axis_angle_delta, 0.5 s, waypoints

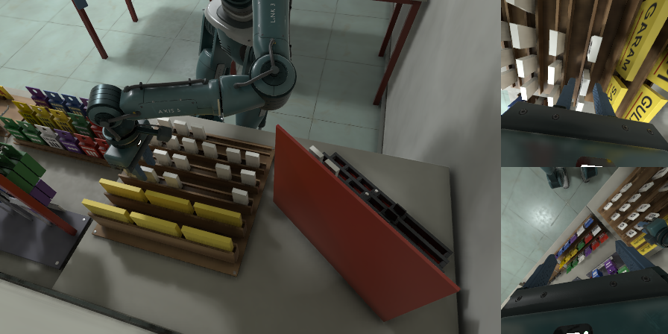R 416 26 374, 0 0 -100, 0 100 0, 110. L 495 296 90, -1 0 -100, 84 54 -1, 34. Base. Camera 548 776 695, -33 -44 -84, -76 65 -4

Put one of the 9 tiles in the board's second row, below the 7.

left position: 0.0 0.0 -0.8; rotation: -0.53 -0.64 -0.55 0.1; gripper: 0.0
base: 0.0 0.0 0.0
